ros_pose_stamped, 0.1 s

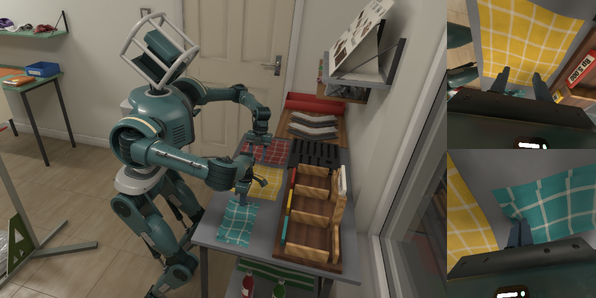R 375 -7 774, 0 -5 -100, -2 -100 5, 2. L 387 198 875, -1 -16 -99, 100 0 0, 48. Base. Camera 560 -959 1629, -24 82 -52, 96 29 2
right_pose: {position: {x: 0.3753, y: -0.0068, z: 0.7737}, orientation: {x: 1.000, y: -0.008, z: 0.001, w: 0.023}}
right_gripper: {position: 0.0025}
left_pose: {position: {x: 0.3872, y: 0.1978, z: 0.8746}, orientation: {x: 0.706, y: 0.704, z: -0.059, w: 0.055}}
left_gripper: {position: 0.0481}
base: {forward: 0.0000, left: 0.0000, turn_left: 0.000}

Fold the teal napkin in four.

right_pose: {position: {x: 0.3753, y: -0.0107, z: 0.7697}, orientation: {x: 1.000, y: -0.008, z: 0.003, w: 0.030}}
right_gripper: {position: 0.0000}
left_pose: {position: {x: 0.3875, y: 0.1976, z: 0.8745}, orientation: {x: 0.706, y: 0.704, z: -0.059, w: 0.055}}
